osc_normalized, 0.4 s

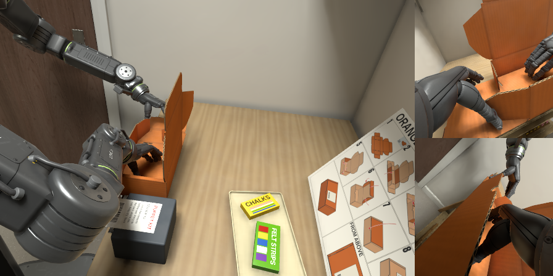R 398 45 862, 36 -12 -93, 36 93 2, 81, tips 13 -12 103, 18 90 104, 3 90 105, -10 90 102, -23 88 86. L 446 229 883, 7 -55 -83, -91 31 -28, 81, tips 13 12 102, 17 -89 104, 4 -90 106, -11 -90 102, -23 -88 86. Base. Camera 394 -565 1442, 21 77 -60, 97 -21 7

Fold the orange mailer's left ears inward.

[0.000, 0.000, 0.000, 0.000, 0.000, 0.000, -0.83, 0.000, 0.000, 0.000, 0.000, 0.000, 0.000, 0.000, 0.000, 0.000, 0.000, 0.000, 0.000, 0.000, 0.000, 0.000, 0.016, -0.053, -0.014, 0.043, 0.104, -0.001, -1.00, -0.002, 0.008, -0.001, 0.000, 0.000, 0.000, 0.000, 0.000, 0.000, 0.000, 0.000, 0.000, 0.000, 0.000, 0.000, 0.000, 0.000, 0.000]
